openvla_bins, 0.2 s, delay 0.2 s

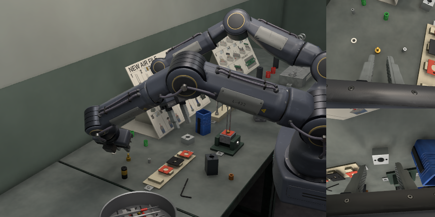R 71 54 1467, 35 93 6, 69 -30 65, 53. L -131 128 1291, 24 42 88, 94 12 -31, 22. Base. Camera 721, -2 -91 -41

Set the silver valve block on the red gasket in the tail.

128 128 128 128 128 128 124 128 128 128 128 128 128 51 128 128 128
